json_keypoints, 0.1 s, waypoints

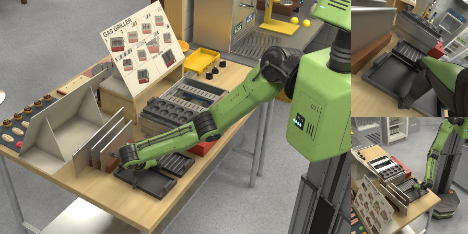R 379 -495 834, 8 -4 -100, -87 -48 -5, 96, tips 15 -3 125, 21 115 118, 4 115 119, -13 115 116. Base. Camera 823 604 2008, -38 -71 -60, -88 47 0
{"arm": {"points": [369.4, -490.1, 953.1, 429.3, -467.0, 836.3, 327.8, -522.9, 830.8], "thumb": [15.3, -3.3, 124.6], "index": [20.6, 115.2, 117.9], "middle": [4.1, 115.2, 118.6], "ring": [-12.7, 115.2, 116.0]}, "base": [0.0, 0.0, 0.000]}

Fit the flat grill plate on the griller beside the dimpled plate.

{"arm": {"points": [371.1, -488.9, 975.5, 428.0, -468.6, 858.5, 333.1, -521.3, 853.7], "thumb": [16.2, 36.0, 124.2], "index": [20.0, 93.3, 123.9], "middle": [4.2, 106.2, 120.6], "ring": [-12.6, 112.5, 116.9]}}
